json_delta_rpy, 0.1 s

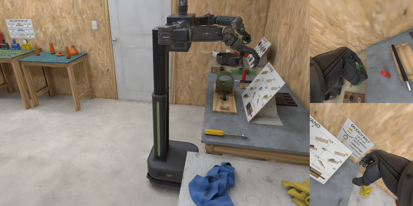R 461 -437 1251, 21 0 -98, 98 1 21, 45, tips 12 11 105, 18 67 105, 3 68 105, -11 68 102, -23 70 92. L 529 322 1201, 0 0 -100, -89 -46 0, 4, tips 15 -27 91, 15 -48 91, 6 -38 53, -9 -36 47, -18 -35 43. Base. Camera 270 -1672 1595, -23 87 -43, 97 24 -3

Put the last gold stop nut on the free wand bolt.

{"left": {"position": {"x": -7.9, "y": 5.9, "z": -5.7}, "rotation": {"roll": 0.1, "pitch": -0.5, "yaw": -3.0}, "grip": 0.01}}
